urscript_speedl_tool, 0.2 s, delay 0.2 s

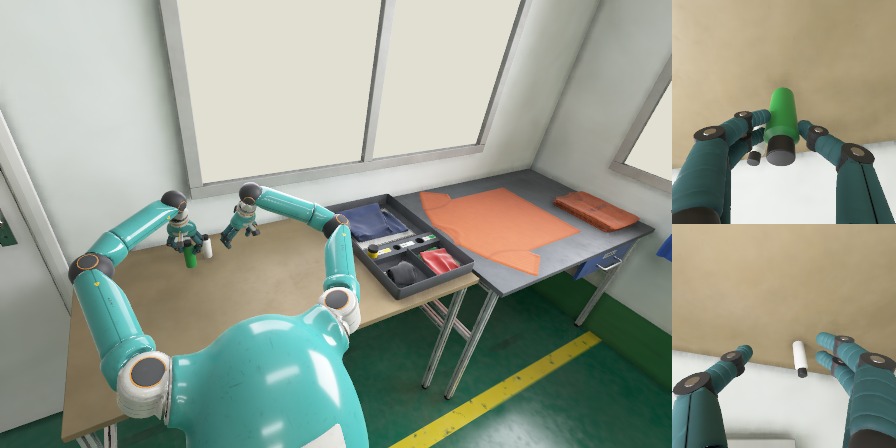R -288 776 1035, -29 93 24, -64 0 -77, 70, tips 0 -44 146, 12 43 147, -12 44 147. L -458 811 998, -5 97 25, -98 0 -20, 29, tips 0 23 145, 12 -22 146, -12 -25 146. Base. Camera 1727, 5 55 83, 100 -8 0

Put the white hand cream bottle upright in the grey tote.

speedl(in_tool([-0.078, 0.032, 0.036, 0.00, 0.00, 0.00]), a=5) # right
rq_move(115) # right
set_thumb([0.000, 0.000, 0.000]) # right
set_index([0.000, -0.006, 0.000]) # right
set_middle([0.000, -0.005, 0.000]) # right
speedl(in_tool([0.046, 0.033, -0.089, 0.00, 0.00, 0.00]), a=5) # left
rq_move(227) # left
set_thumb([0.000, 0.000, 0.000]) # left
set_index([0.000, 0.000, 0.000]) # left
set_middle([0.000, 0.000, 0.000]) # left
set_base([0.000, 0.000, 0.00])
